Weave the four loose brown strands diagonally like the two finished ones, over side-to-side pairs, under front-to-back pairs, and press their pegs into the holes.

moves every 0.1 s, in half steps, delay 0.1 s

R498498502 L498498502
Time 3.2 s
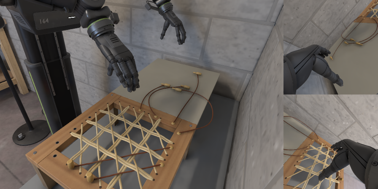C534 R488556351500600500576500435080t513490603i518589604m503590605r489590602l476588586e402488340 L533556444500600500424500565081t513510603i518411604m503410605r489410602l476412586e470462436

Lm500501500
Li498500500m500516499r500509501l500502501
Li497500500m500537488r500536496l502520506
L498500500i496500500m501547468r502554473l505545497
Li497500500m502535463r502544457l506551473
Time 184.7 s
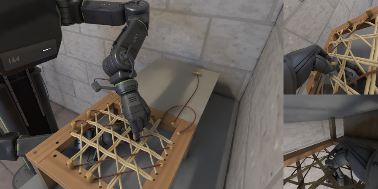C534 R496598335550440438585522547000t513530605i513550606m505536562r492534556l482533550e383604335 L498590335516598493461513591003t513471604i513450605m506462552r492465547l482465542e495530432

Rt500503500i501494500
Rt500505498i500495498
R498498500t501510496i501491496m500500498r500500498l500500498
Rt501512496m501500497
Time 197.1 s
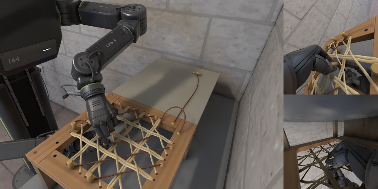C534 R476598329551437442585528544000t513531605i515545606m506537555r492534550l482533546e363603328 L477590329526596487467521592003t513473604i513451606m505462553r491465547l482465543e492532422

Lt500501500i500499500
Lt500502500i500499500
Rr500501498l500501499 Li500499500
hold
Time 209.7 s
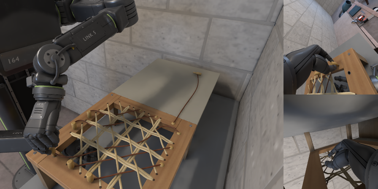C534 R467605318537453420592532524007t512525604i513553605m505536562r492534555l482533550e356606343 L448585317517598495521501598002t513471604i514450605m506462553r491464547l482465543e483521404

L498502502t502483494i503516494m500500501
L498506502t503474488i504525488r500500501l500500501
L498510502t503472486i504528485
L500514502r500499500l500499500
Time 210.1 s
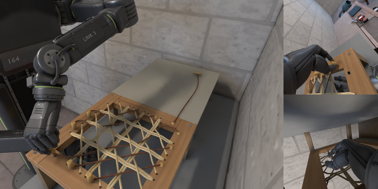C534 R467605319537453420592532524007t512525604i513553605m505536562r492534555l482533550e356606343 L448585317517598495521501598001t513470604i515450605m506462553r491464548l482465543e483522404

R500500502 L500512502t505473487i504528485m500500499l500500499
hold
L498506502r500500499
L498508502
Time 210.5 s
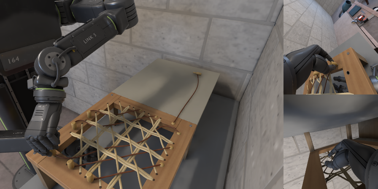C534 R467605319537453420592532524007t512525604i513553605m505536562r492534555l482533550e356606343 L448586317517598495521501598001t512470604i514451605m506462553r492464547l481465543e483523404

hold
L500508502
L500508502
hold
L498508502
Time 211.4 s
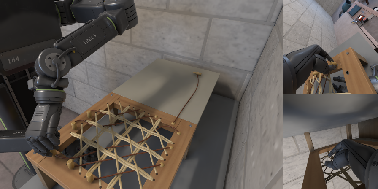C534 R467605319537453420592532524007t512525604i513553605m505536562r492534555l482533550e356606343 L448587317517598495521501598000t512470604i514451605m506462553r492464547l481465543e483523404

L498480502t500501500i500499500
L498464502t500501500
L498464502t500501500i500499500
Lt500501500i500498500
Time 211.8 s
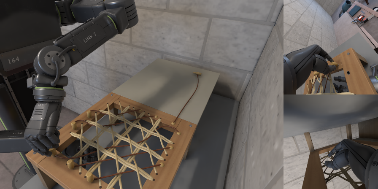C534 R467605318537453420592532524007t512525604i513553605m505536562r492534555l482533550e356606343 L448585317517598495521501598004t512472604i513449606m506462553r492464547l481465543e483522404

R498498502 Lt500502500i500499500m500501504r500501503l500501503
Li500499500
Lt501502500m499501506r500502506l501501505
L498498502r500500503l501500503
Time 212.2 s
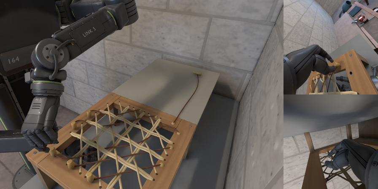C534 R467605319537453420592532524007t512525604i513553605m505536562r492534555l482533550e356606343 L448582317517598495521501598005t512473604i513448606m506463555r492465549l481466545e483520404

Lt501496500i500506500m499500506r500501505l501501504
Lm500500504
L498496502498500500500i500506500
Lt500496500i501506499
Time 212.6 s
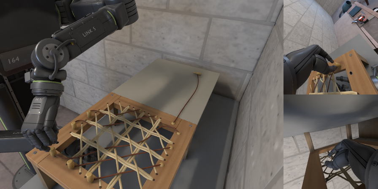C534 R467605319537453420592532524007t512525604i513553605m505536562r492534555l482533550e356606343 L448582317517598495521501598001t513471604i513451606m505464562r492466555l482467549e483520404

Lt500496500i501505499
L498500502
L498504502t500496500i500502500
L498506502t500496500
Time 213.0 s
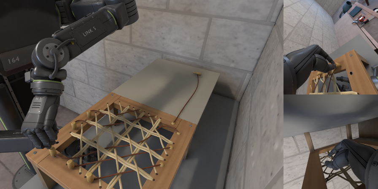C534 R467605319537453420592532524007t512525604i513553605m505536562r492534555l482533550e356606343 L448582317517598494521502598000t513468604i514457605m505464562r492466555l482467550e483520405

L498512502t500495498i501505498
L498518502t501487495i502513495m500500498r500500498l500499498
L498524502t500494498i501506498m500500497l501500498
L500528502t501492498i502508497r500500497
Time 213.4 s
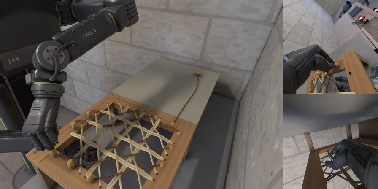C534 R467605319537453420592532524007t512525604i513553605m505536562r492534555l482533550e356606343 L447583317517598494521502598000t512465604i514457605m505464562r492466555l482467549e483521404

L500528502m500500497l500500498
hold
Li501509497r500499499l500499499
hold
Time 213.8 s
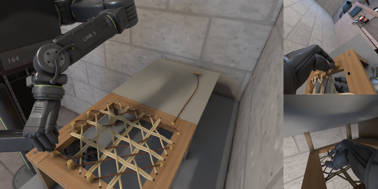C534 R467604319537452420592532524007t512525604i513553605m505536562r492534555l482533550e356606343 L447585317517598493521503598000t512465604i515457606m505464558r492466552l482467547e483523404

hold
L502520502t502492497i501510496
R503500504500498500500 L502516502t503490497i501511496r500500499
R522502518494490503500 L500498502t503489496i502512495m500499498r500500498l500500499e500492502
R546502538489480506500 L503474506500500500500t503492498i501509497e501476508
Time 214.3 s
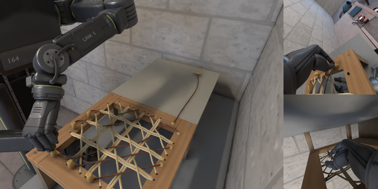C534 R467605319537453420592532524007t512525604i513553605m505536562r492534555l482533550e357606343 L447585317517598494521503598000t510465604i514457605m505464558r492465551l482466546e483523404

R563502554483472507500 L513448518500496500500t502497498i500504498m500500501r499500500l501500500
R569500565481468508500 L527428536498492500500t501506500i498495500m500501504r500500503l500500501
R570498569481464506500 L550440564498486500500t502510500i499488500m500500506r500501504
R571498568481464508500 L574464584498480502500t501509500i498487500m500500504r500500503l500500501
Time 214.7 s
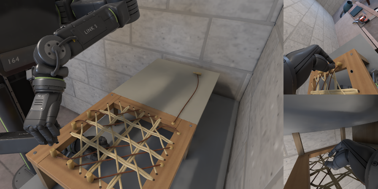C534 R476605326548448429587537533007t512525604i513553605m505536562r492534555l482533550e362607340 L449579319517598494520502598000t511467604i514458605m505464558r492466551l482466546e484518407

R573500566481464508500 L591488599500476502500t501507500r500500502l500500501e542486608
R575500566481464508500 L596498604500476502500r500500502l500500501
R573500566481464508500 L597500606502476502500i500498500l500500501
R570498562483466505500 L595500607502476502500l500500501
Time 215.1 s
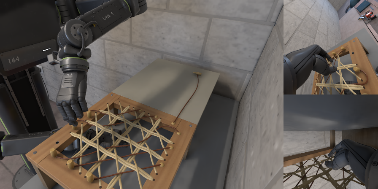C534 R489605338563444446578544545007t512525604i513553605m505536562r492534555l482533550e371606336 L462574333517598495508504600009t513476604i513446605m505463562r492466555l482466547e491515424

R556492551486472501500 L597500608502474502500l500500501e517502627
R541484535489480494500 L597500608500474502500l501501502e507500625
R524476520494488487500 L597500606500474502500
R510472508497494482500 L595500607500474502500l500500501
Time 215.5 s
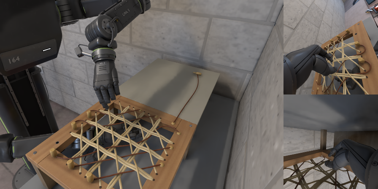C534 R499604347571440463570549553007t512525604i513553605m505536562r492534555l482533550e382603332 L479574351516599498494503600010t513477604i513445605m505463562r492466556l482467549e494515444

R503478504499498484500 L597500606502474502500
L597500606502476502500
R498494500 L596500604502476502500e474510604
L594498605500476502500e470512593
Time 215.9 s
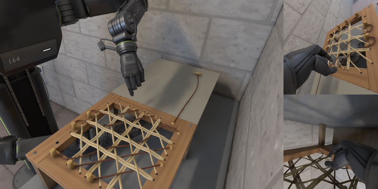C534 R501600348566434465572544554007t512525604i513553605m505536562r492534555l482533550e385602329 L495575368515599500480503598010t513477604i513445605m505463562r492466556l482467550e493517464

L594498605500474502500e467512587
L594498605500474502500e466514579
L596500604502474502500
L596500604502474502500
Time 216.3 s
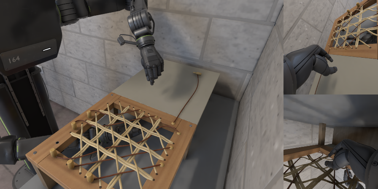C534 R501600348566433465572544554007t512525604i513553605m505536562r492534555l482533550e386601329 L511574385513599502466503594010t513477604i513445605m505463562r492466556l482467550e487519480

L596498604502476502500
L594498605500476502500
L594498605500476502500
L594498605500474500500
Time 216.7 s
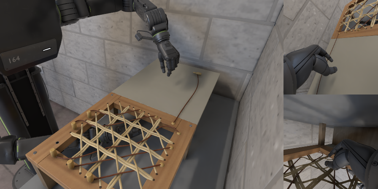C534 R501600348566433465572544554007t512525604i513553605m505536562r492534555l482533550e386601329 L527575403511599504453502588010t513477604i513445605m505463562r492466556l482467550e482522490

L596498604502474500500e484504521
L596498602502474500500e488502514
L596498602502474502500e495498505
L594500603500474502500
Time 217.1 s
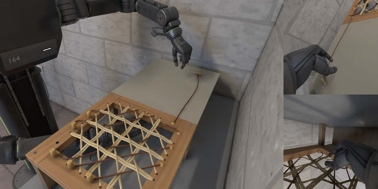C534 R501600348566433465572544554007t512525604i513553605m505536562r492534555l482533550e386601329 L543575420510599505441501581010t513477604i513445605m505463562r492466556l482467550e479524494

L587508596500476500500
L579518587500480500500
L566534573502482500500
L553544557502486500500
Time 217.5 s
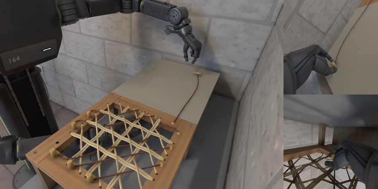C534 R501600348566433465572544554007t512525604i513553605m505536562r492534555l482533550e386601329 L558576436507600506431501572010t513477604i513445605m505463562r492466556l482467550e479525494

L533536537502490500500
L517520517
hold
hold
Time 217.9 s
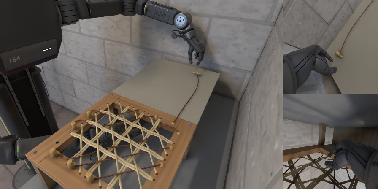C534 R501600348566433465572544554007t512525604i513553605m505536562r492534555l482533550e386601329 L565582444506600507426500567010t513477604i513445605m505463562r492466556l482467550e481527492

hold
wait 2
R498498498 L495498497
R497498496
hold
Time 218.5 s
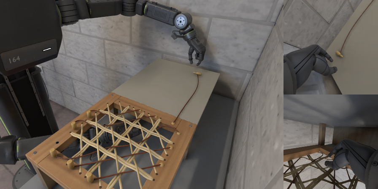C534 R501600348566433465572544553007t512525604i513553605m505536562r492534555l482533550e386601329 L566582444506600507426500567010t513477604i513445605m505463562r492466556l482467550e481527491

L495498497
hold
hold
hold
L493502495500514498500
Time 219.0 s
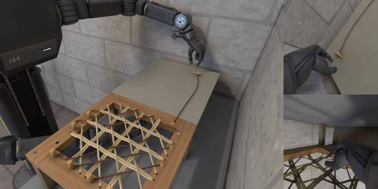C534 R501600348566433465572544554007t512525604i513553605m505536562r492534555l482533550e386601328 L565582444506600507426500567010t513477604i513445605m505463562r492466556l482467550e481527491

L490508490500528498500
L488514488500538498500
L487516486500538498500
L490526492500528500500
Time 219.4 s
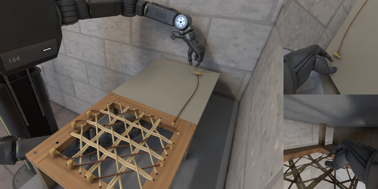C534 R501600348566433465572544553007t512525604i513553605m505536562r492534555l482533550e386601328 L565584443508599507434500575010t513477604i513445605m505463562r492466556l482467550e481528491

L493532495
L496526499
L496514499
L490504492
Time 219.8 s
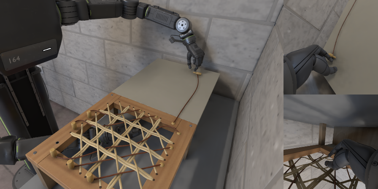C534 R501600348566433465572544554007t512525604i513553605m505536562r492534555l482533550e386601328 L564589442509599505444500583010t513477604i513445605m505463562r492466556l482467550e482531490

Re500500500 L485500484e500492500
L482498479
L484498479
L488496478
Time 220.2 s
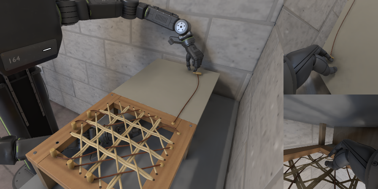C534 R501600348566433465572544554007t512525604i513553605m505536562r492534555l482533550e386601328 L562589440509599506444500583010t513477604i513445605m505463562r492466556l482467550e482530490

L492496477
L496496476
L496496480
L496482491
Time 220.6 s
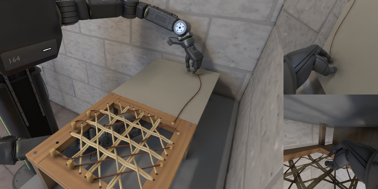C534 R501600348566433465572544553007t512525604i513553605m505536562r492534555l482533550e386601328 L561589436509599506444500583010t513477604i513445605m505463562r492466556l482467550e483529489

L504468501
L542460507
L580462504
L575476498
